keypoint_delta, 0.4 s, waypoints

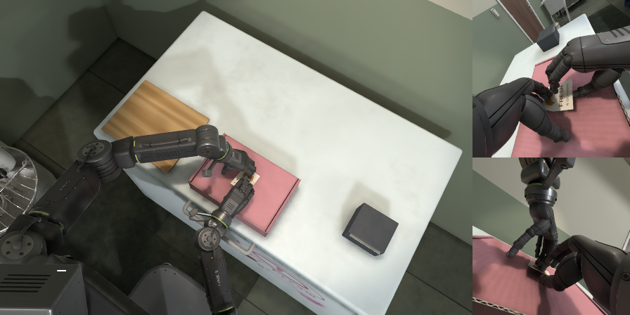R 17 1081 336, 34 64 68, 49 -74 45, 22, tips 13 19 104, 17 54 105, 4 54 105, -10 55 102, -23 56 92. L 4 1088 375, -8 99 -8, -100 -7 7, 69, tips 13 2 105, 18 -81 106, 5 -78 105, -11 -81 102, -23 -80 90. Base. Camera 1183, 0 93 37, 100 0 0

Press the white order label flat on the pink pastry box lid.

R484486474496507492493517491t500501500i500503500m500503500r499503500l500503500 L500504501493497499502500498t500500500i500500500m499494501r500500500l499499500 B500500500
